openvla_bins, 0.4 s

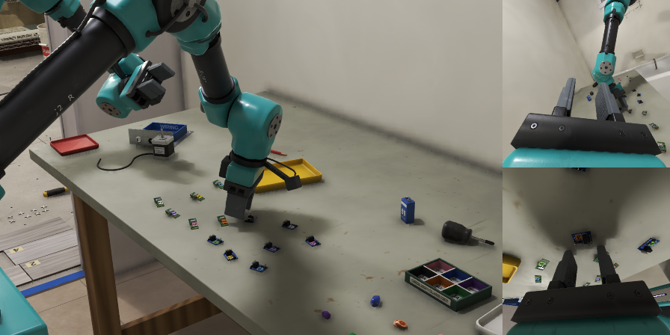R -25 76 1494, -19 88 43, -29 37 -88, 36. L -193 -189 1612, 62 -13 -77, -38 81 -44, 36. Camera 660, -4 -93 -38

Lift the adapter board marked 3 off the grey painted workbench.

129 136 131 128 127 129 97 128 128 128 128 128 128 97
